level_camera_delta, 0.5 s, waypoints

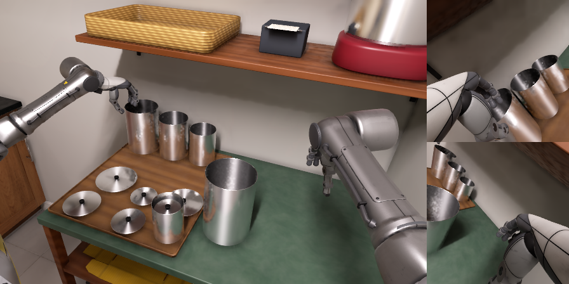R 286 457 605, 1 100 6, 2 -6 100, 93, tips 10 -3 134, 25 106 136, 7 105 136, -12 106 132. L -295 498 1036, 19 96 21, -64 28 -72, 39, tips 14 -23 134, 25 -78 135, 7 -79 135, -11 -80 131. Base. Camera 733, 3 52 85, 100 -5 0

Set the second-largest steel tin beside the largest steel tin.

R566496499492490501499t500500500m500500500 L494503526499499501501t500501500i500500500m500500500r500500500 B500500500
